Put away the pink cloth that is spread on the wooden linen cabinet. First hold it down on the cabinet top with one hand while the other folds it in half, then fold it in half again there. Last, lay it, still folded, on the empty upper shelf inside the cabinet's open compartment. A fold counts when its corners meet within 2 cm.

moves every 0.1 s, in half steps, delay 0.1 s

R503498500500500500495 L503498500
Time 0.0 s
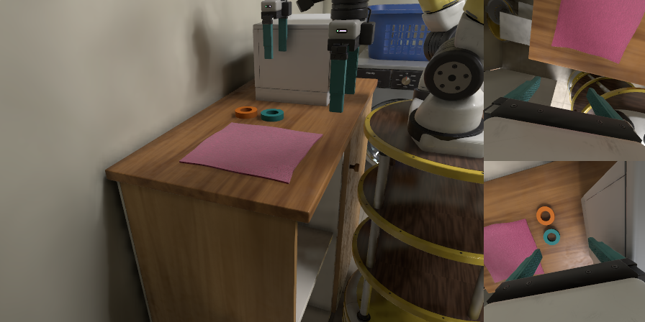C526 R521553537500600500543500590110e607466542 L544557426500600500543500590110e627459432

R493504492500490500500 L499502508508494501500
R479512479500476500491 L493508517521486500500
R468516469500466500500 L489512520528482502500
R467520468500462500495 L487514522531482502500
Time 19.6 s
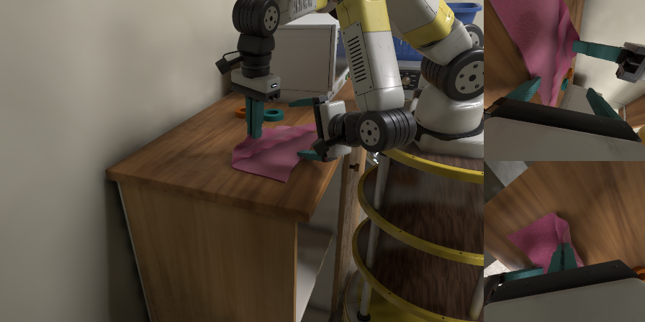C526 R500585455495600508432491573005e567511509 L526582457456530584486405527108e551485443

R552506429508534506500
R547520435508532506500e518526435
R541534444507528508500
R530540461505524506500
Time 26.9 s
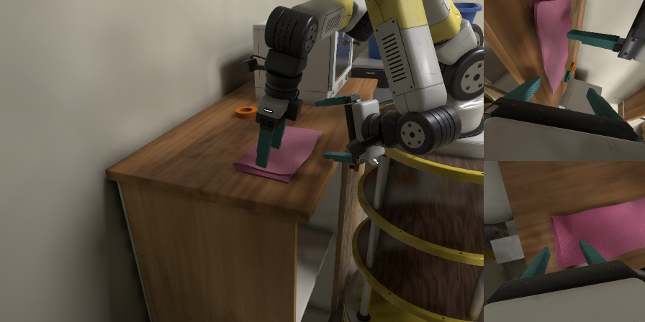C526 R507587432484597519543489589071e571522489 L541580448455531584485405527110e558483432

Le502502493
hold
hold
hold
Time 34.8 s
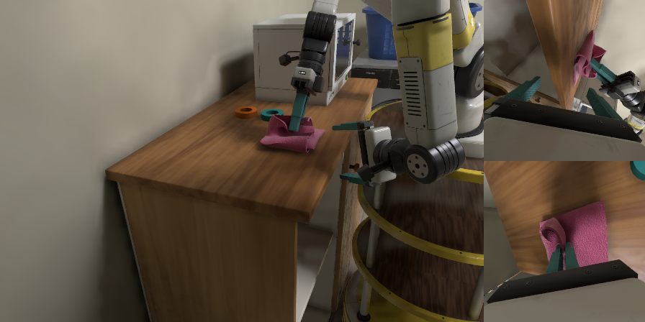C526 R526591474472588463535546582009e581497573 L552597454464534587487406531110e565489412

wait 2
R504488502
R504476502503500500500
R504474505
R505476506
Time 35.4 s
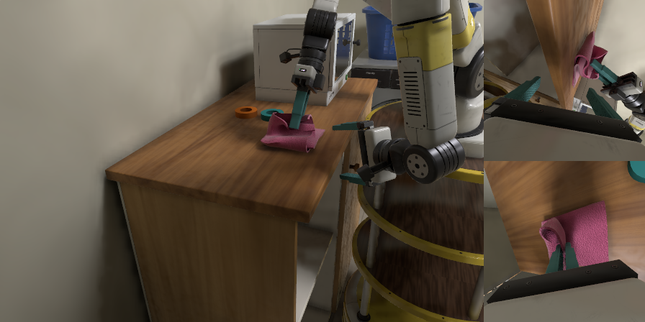C526 R527589474472589463535545582008e582496573 L552597454464534587487406531110e565489412

R508484512502500499500
R509494516
R509508513502500499500e498508510
R508518509e492512507
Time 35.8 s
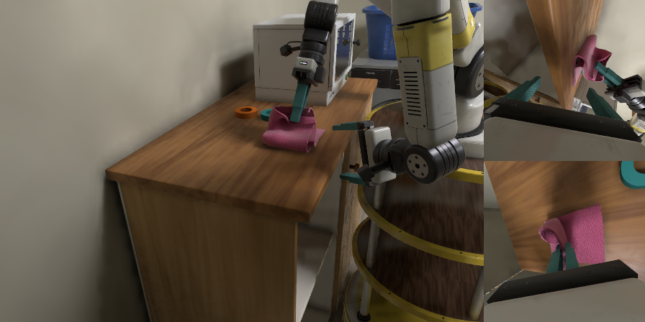C526 R528585476472589465535544583008e584494574 L552597454464534587487406531110e565489412

R504522505502500499500
R503520503
R503510500
hold
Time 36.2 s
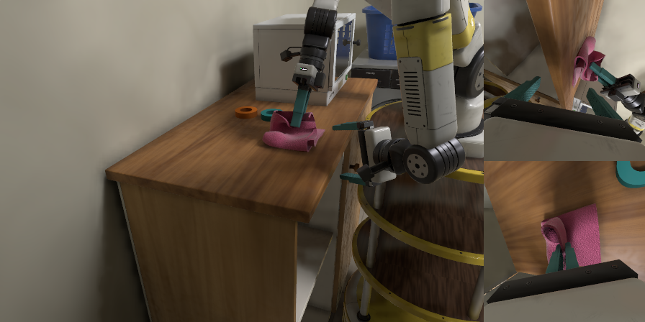C526 R528590477473590465536543583008e583496574 L552597454464534587487406531110e565489412

R503500500
hold
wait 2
R503488500
R503478500
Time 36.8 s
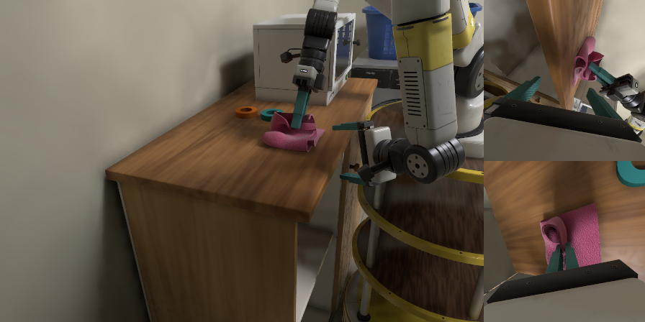C526 R528590477473590465536543583008e583496574 L552597454464534587487406531110e565489412

R502476499
R499482496
R499498496
R502514496
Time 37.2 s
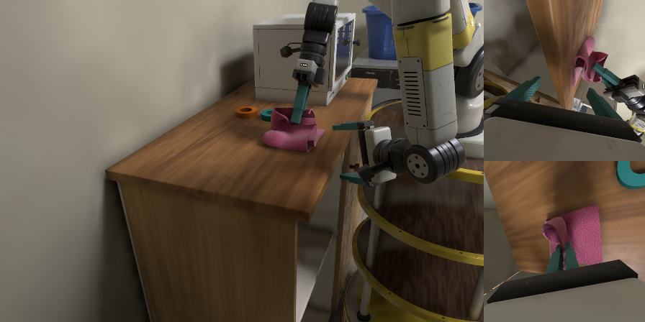C526 R528586477473590465536543583008e584495574 L552597454464534587487406531110e565489412

R503520497
R502518499501500502540e489514499
R501510502501500502540e491512502
R504504502500500500540e496506501
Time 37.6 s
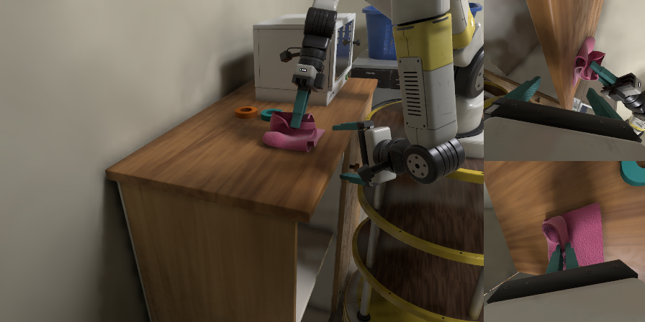C526 R528589476473590466536543583008e582496573 L552597454464534587487406531110e565489412

R504500502500500500540e500502500
R501498502500500500540e497502500
R501498502500500500527
hold
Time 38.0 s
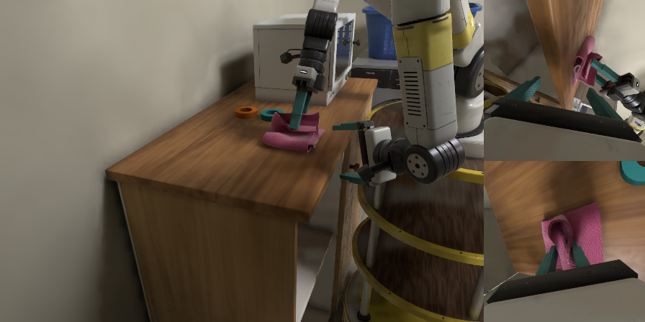C526 R528590476473590466536542583045e582497573 L552597454464534587487406531110e565489412

hold
R503498503
R510492515
R519482531
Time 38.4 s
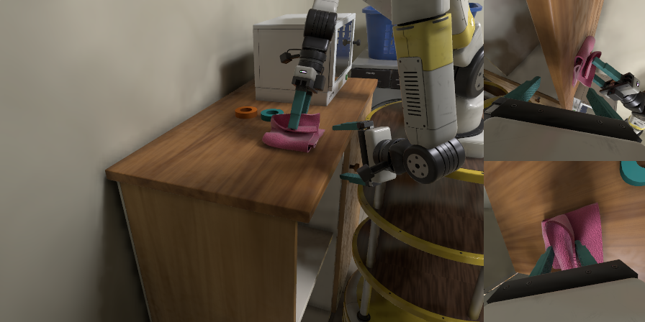C526 R528590476473590466536542583050e582497573 L552597454464534587487406531110e565489412

R521468543506500495500
R519458544515500487497
R506450532523502483509e497492484
R490448513527502479490
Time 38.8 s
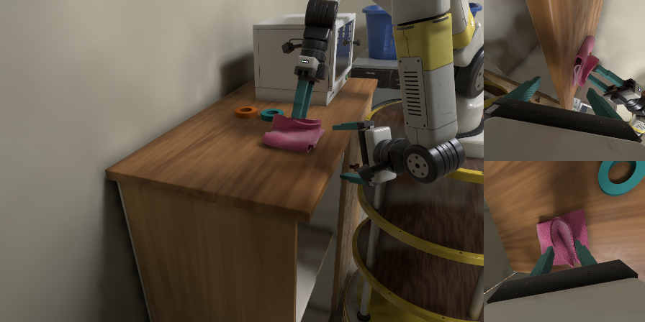C526 R531584484477593471537536585050e588493577 L552597454464534587487406531110e565489412

R472466492527502477495
R458488476527502477493
R458506473527502479500
R466516479521500485500 L503498500
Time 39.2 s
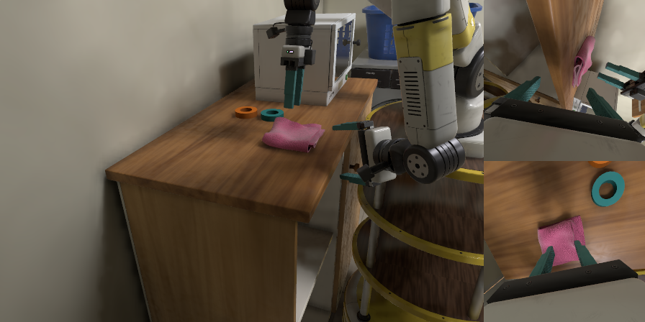C526 R525577484492599489543513589049e579495563 L552597454464534587487406531110e565489412

R482512489512500492500
hold
R503498500501500502500
hold
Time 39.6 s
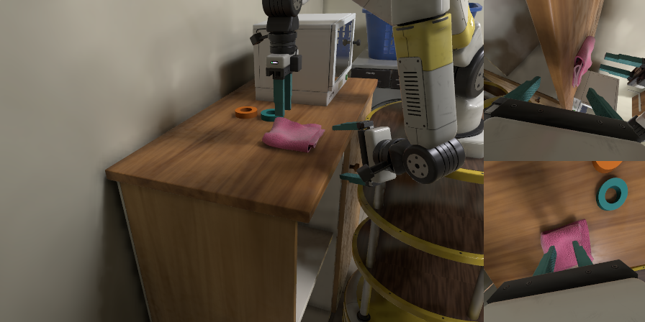C526 R520580481500600500544500590040e572499552 L552597454464534587487406531110e565489412

hold
hold
R517500501500514500500
R530500501500528500503e509488508
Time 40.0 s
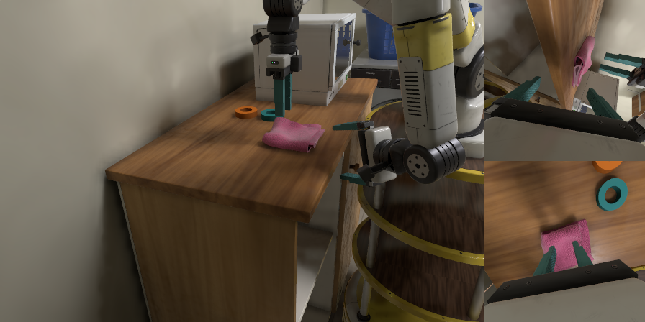C526 R520580481500600500545500589040e572499551 L552597454464534587487406531110e565489412

R534502500498534501500
R534502500498534501500
R534502500500532500500
R534504500500532500504
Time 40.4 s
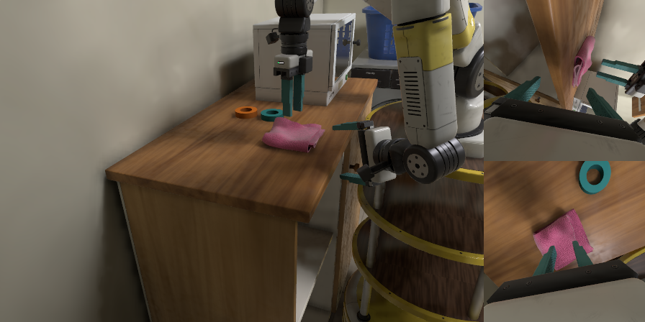C526 R527581481499600500566501575043e575495553 L552597454464534587487406531110e565489412

R534506500500534500500e513484502
R533506501498534501500e513486502
R533508501498532501500e514484501
R533510501500532500503e513484497
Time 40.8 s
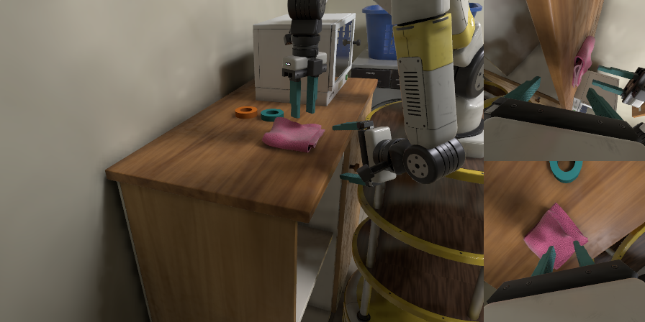C526 R534582481499600500583501556044e579491553 L552597454464534587487406531110e565489412

R531514500500532500500e510486497
R528518499500532500500
R524522500498530501500
R517528501498526501500
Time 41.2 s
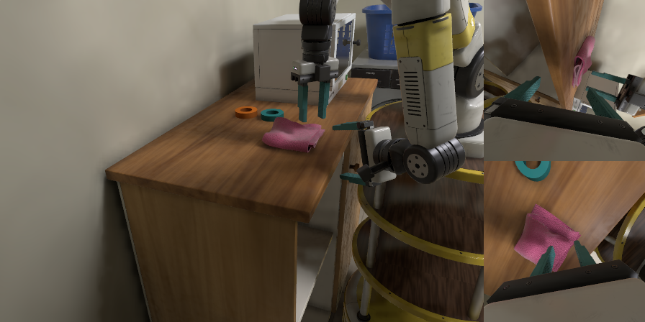C526 R539585481499600500593501537047e582487552 L552597454464534587487406531110e565489412

R510528502500516500500
R504524502
R503518500
R503516500
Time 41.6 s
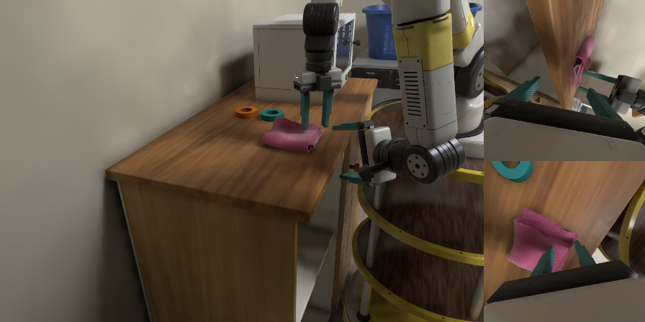C526 R541591481498600500597502525047e582487551 L552597454464534587487406531110e565489412

R503510500
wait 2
R503498500500500500496
hold
R503500500
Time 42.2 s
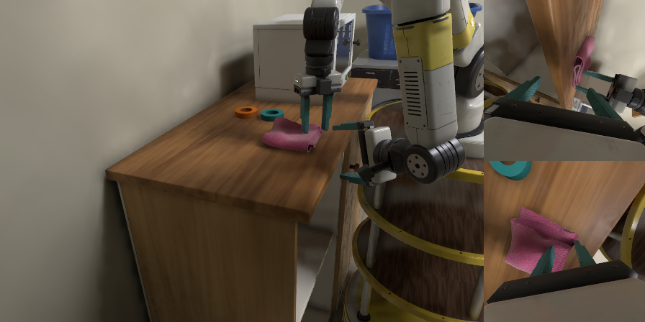C526 R541594480498600500597502525047e581487550 L552597454464534587487406531110e565489412

hold
R501500502500500500490
R498500501500500500490
R494500500500500500493
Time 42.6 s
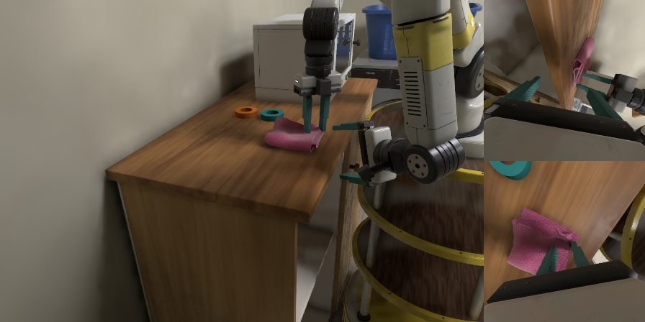C526 R541594480498600500597502525033e581488550 L552597454464534587487406531110e565489412

R490498498e490512503
R492498497498500501491
R492500499
R492500499500500500493
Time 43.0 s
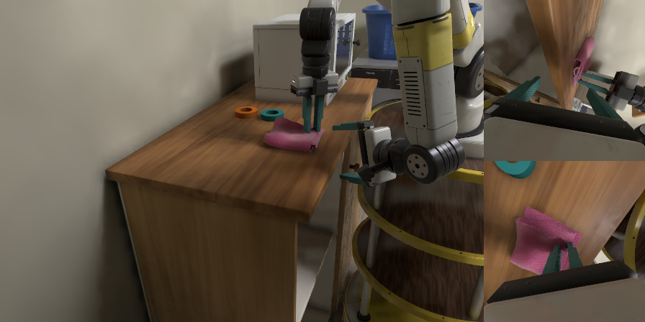C526 R539594480498600499597502525017e579489550 L552597454464534587487406531110e565489412

R492498499
R493498498
hold
R500500500
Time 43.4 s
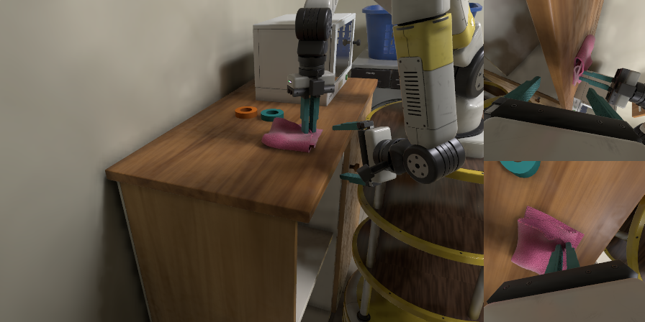C526 R537594479499600500597502525011e578490550 L552597454464534587487406531110e565489412

R501500502500500500495
R501498502500500500495
R503498500
hold
hold
